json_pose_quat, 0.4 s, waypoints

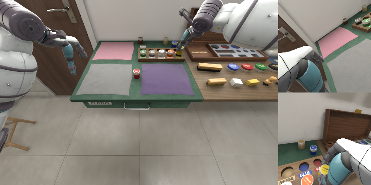R 893 -255 882, 21 26 -94, 77 -63 0, 29, tips 22 29 153, 30 77 154, 6 80 155. L 698 321 895, 0 0 -100, -100 0 0, 119, tips 21 13 152, 30 -130 154, 6 -130 154. Base. Camera 254 1 1218, 62 1 -79, 2 -100 0
{"right": {"position": [0.893, -0.255, 0.882], "rotation": [0.075, -0.890, -0.422, -0.155], "gripper": 0.029, "thumb": [0.022, 0.029, 0.153], "index": [0.030, 0.077, 0.154], "middle": [0.006, 0.080, 0.155]}, "left": {"position": [0.698, 0.321, 0.895], "rotation": [0.000, 0.707, -0.707, 0.000], "gripper": 0.119, "thumb": [0.021, 0.013, 0.152], "index": [0.030, -0.130, 0.154], "middle": [0.006, -0.130, 0.154]}, "base": [0.000, 0.000, 0.000]}

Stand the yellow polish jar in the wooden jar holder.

{"right": {"position": [0.893, -0.256, 0.876], "rotation": [0.075, -0.890, -0.422, -0.154], "gripper": 0.014, "thumb": [0.023, 0.042, 0.150], "index": [0.029, 0.069, 0.152], "middle": [0.006, 0.075, 0.153]}, "left": {"position": [0.698, 0.321, 0.896]}}
